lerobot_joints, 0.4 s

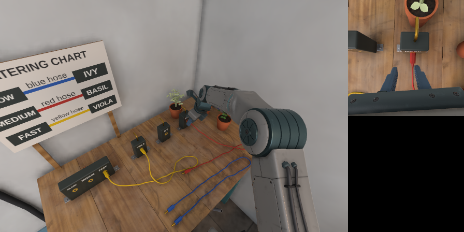R joints -46 50 10 69 8 46 -46, 461 572 957, -1 34 -94, 100 4 1, 36. Torso joints 532. Base. Head 46 43. Camera -19 211 1549, 51 52 -68, 72 -70 0
{"j1.pos": -45.5, "j2.pos": 49.6, "j3.pos": 9.7, "j4.pos": 69.5, "j5.pos": 7.7, "j6.pos": 46.2, "j7.pos": -46.0, "grip.pos": 33, "t1.pos": 532.2, "forward.pos": 0.0, "left.pos": 0.0, "turn_left.pos": 0.0, "pan.pos": 45.8, "tilt.pos": 43.0}

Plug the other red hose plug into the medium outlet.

{"j1.pos": -36.7, "j2.pos": 41.7, "j3.pos": 21.0, "j4.pos": 86.2, "j5.pos": 6.6, "j6.pos": 46.6, "j7.pos": -72.4, "grip.pos": 33, "t1.pos": 532.7, "forward.pos": 0.0, "left.pos": 0.0, "turn_left.pos": 0.0, "pan.pos": 45.8, "tilt.pos": 43.0}
